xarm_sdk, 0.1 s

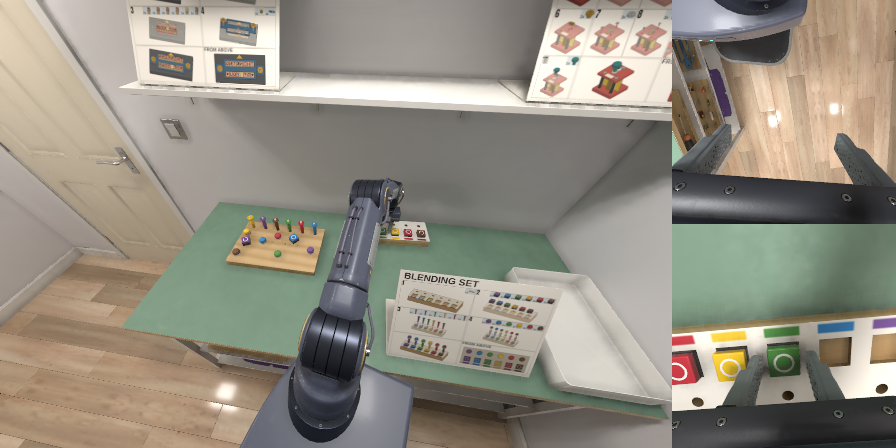R 76 -796 863, 0 0 -100, 95 31 0, 46. L 278 208 1109, 0 0 -100, 0 100 0, 110. Base. Head -67 46. Camera 2 -77 1606, 27 -64 -72, -92 -39 0
right.set_servo_cartesian([76.3, -795.9, 863.0, -179.9, -0.1, 108.0])
right.set_gripper_position(354)
left.set_servo_cartesian([277.9, 208.0, 1109.2, 180.0, -0.1, -180.0])
left.set_gripper_position(850)
base.move(0.0, 0.0, 0.0)
head.move(-67.1, 45.7)

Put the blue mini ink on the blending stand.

right.set_servo_cartesian([88.3, -789.1, 899.7, -180.1, -0.2, 105.5])
left.set_servo_cartesian([277.8, 208.4, 1109.1, 180.1, -0.1, -180.0])
head.move(-67.0, 45.7)
